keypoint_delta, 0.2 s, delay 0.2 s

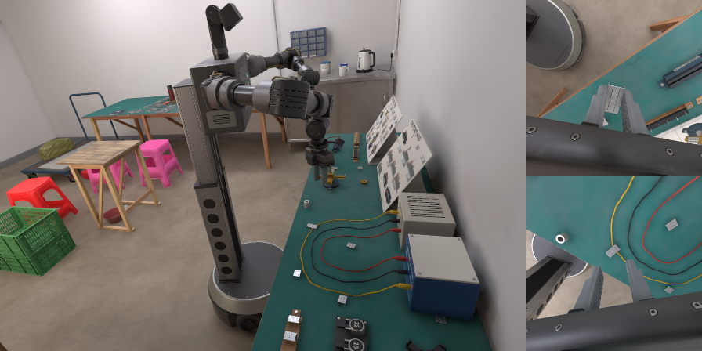R 142 565 993, 0 100 1, 50 1 -87, 33. L 192 600 1643, 0 100 0, 90 0 43, 21. Base. Camera 780, -6 46 88, 99 13 0

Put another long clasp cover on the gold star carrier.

R496498500501500499501500499 L496498500482500490520500509 B455501476
